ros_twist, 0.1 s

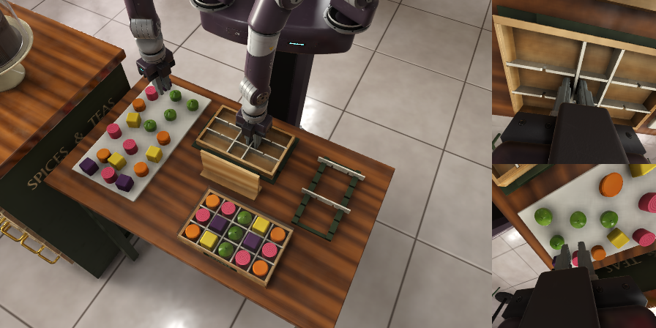R 255 -307 117, 0 0 -100, 87 -49 0, 16. L 322 -6 27, 1 1 -100, -26 -96 -1, 16. Base. Camera 952 122 939, -51 -12 -85, -24 97 0

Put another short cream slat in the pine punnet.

right_twist: {linear: {x: 0.000, y: -0.166, z: 0.001}, angular: {x: 0.00, y: 0.00, z: 0.00}}
right_gripper: {position: 0.016}
left_twist: {linear: {x: 0.008, y: -0.001, z: 0.087}, angular: {x: -0.01, y: 0.07, z: 0.09}}
left_gripper: {position: 0.016}
cmd_vel: {linear: {x: 0.000, y: 0.000}, angular: {z: 0.00}}
